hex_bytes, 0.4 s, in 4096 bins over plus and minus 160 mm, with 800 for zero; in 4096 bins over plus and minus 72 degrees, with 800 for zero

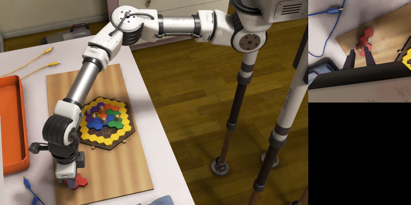R -235 957 569, -1 100 -1, -7 1 100, 28. Base. Camera 1766, 0 74 67, 100 0 0

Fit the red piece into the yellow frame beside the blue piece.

7FD80B88D800800800BF4800800800
